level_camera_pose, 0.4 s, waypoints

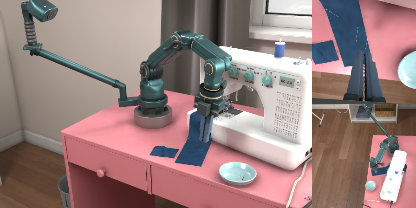R 129 512 987, -9 99 14, 78 16 -60, 2. Camera 587, -1 37 93, 100 3 0
R532628497491599514578516440002

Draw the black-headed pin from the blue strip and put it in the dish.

R546632477525594478589469467000
